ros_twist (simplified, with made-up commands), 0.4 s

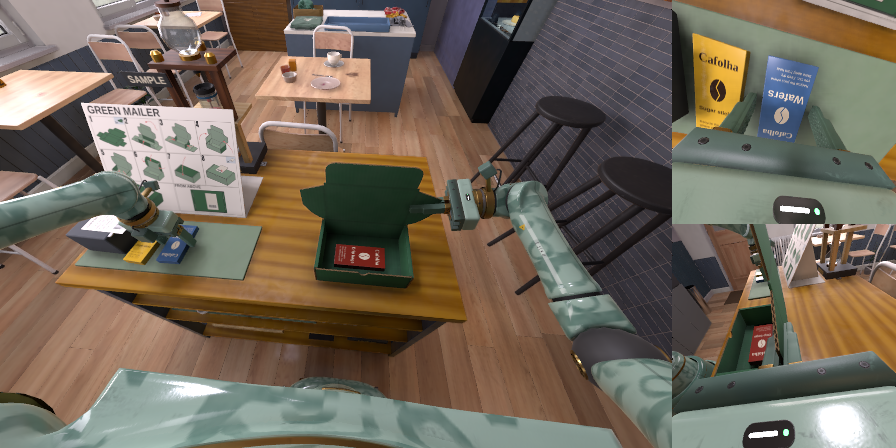R 516 -143 951, 4 97 -24, 99 -2 10, 2. L 439 476 829, 11 1 -99, 1 -100 -1, 73. Base. Head 6 53. Camera 147 8 1347, 60 6 -80, 10 -100 0

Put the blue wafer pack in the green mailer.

right_twist: {linear: {x: 0.000, y: 0.000, z: 0.000}, angular: {x: 0.00, y: 0.00, z: 0.00}}
right_gripper: {position: 0.000}
left_twist: {linear: {x: 0.000, y: 0.001, z: -0.005}, angular: {x: 0.00, y: -0.01, z: 0.02}}
left_gripper: {position: 0.073}
cmd_vel: {linear: {x: 0.000, y: 0.000}, angular: {z: 0.000}}
head: {pan: 0.00, tilt: 0.00}
